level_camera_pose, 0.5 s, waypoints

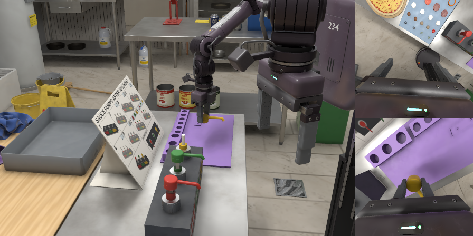R 90 659 1353, 0 100 0, 59 0 80, 36. L 164 305 547, 0 100 0, -29 0 96, 110. Base. Camera 1601, -1 44 90, 100 2 0
R522665588500600500559500580036 L541576387500600500471500596110 B500500500

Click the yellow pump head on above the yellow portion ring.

R510644543500600500557500582025
